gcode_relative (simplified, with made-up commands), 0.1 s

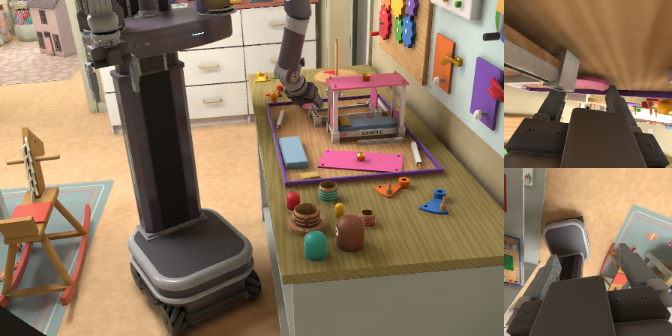R 323 -258 253, 0 0 -100, 0 -100 0, 94. L 245 421 29, -31 63 -71, -89 -45 -1, 62. Base. Camera 1629 -624 667, -77 44 -45, 53 85 -7

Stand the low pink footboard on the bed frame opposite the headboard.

T2 G91 G1 X0.5 Y-1.5 Z6.4 A0.2 B-1.1 C1.2 S56.7
